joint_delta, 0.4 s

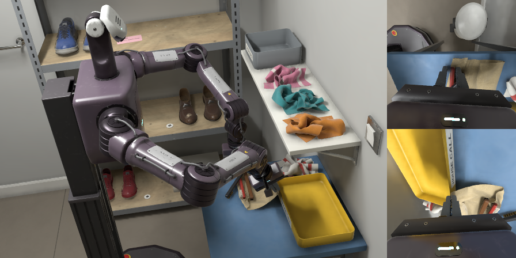R joints 78 47 -100 97 -42 -17 38, 575 -134 81, 42 28 -86, -90 0 -44, 2. L joints 84 19 -112 84 -66 -4 60, 475 72 18, 0 0 -100, 100 -10 0, 21. Torso joints 762. Base. Camera 240 -1318 1207, 4 82 -57, 99 -12 -9

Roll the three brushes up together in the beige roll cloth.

R500500500500501500500498 L501499500498501497499494 B500500500
